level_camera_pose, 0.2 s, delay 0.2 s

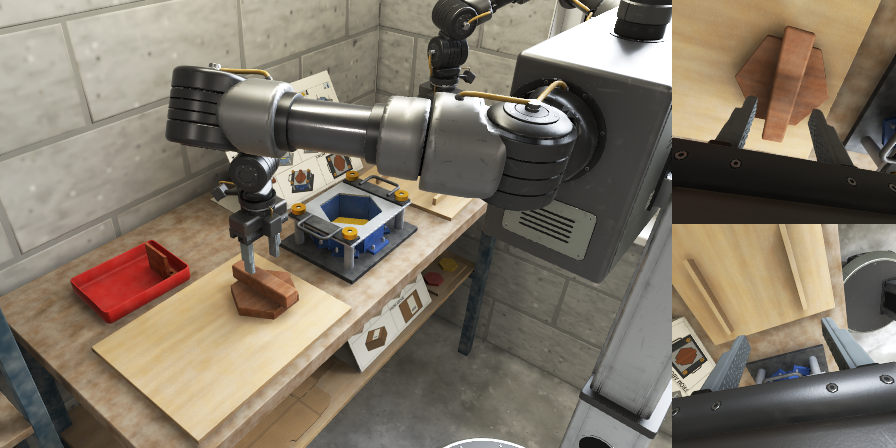R 266 590 1272, 0 100 0, 73 0 -68, 80. L -137 672 855, 0 100 0, 62 0 78, 58. Camera 786, 1 57 82, 100 -1 0
R566647568500600500573500432080 L466668464500600500562500578058

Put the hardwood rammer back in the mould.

L466677464500600500563500578058
